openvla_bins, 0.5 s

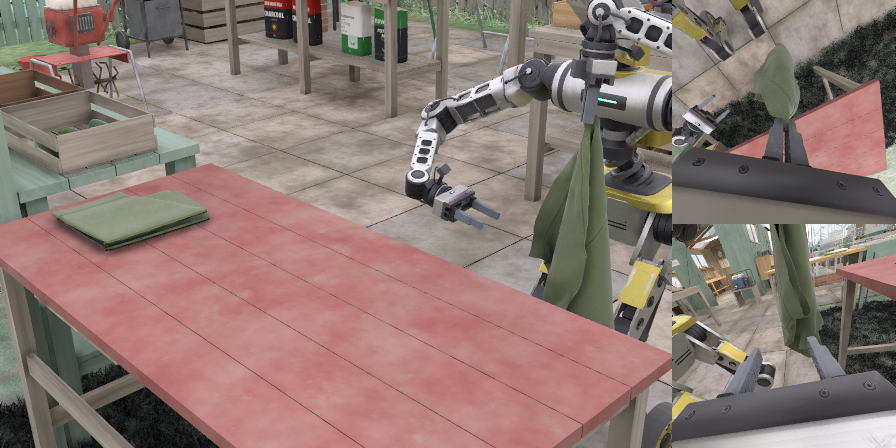R 361 -12 2000, 74 42 -52, -66 32 -68, 63. L 509 -217 1689, -7 95 31, 0 31 -95, 5. Base. Camera 1609, -3 -91 -40

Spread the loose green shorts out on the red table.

138 132 115 128 105 122 147 132 125 135 127 146 134 0 128 128 128
